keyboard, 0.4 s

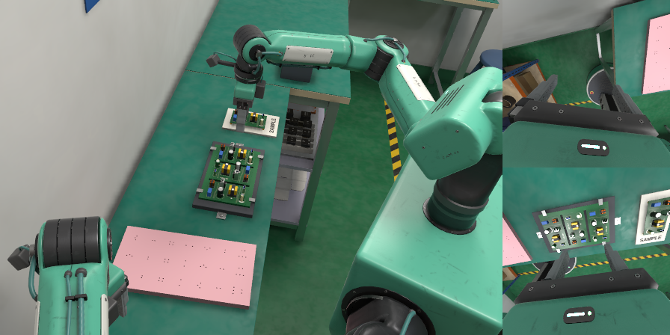R 59 732 1038, 0 100 0, 13 0 99, 70. L -160 691 386, 0 100 0, 49 0 87, 110. Camera 915, 7 65 76, 99 -11 0

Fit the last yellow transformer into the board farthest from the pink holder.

R> r18 s1
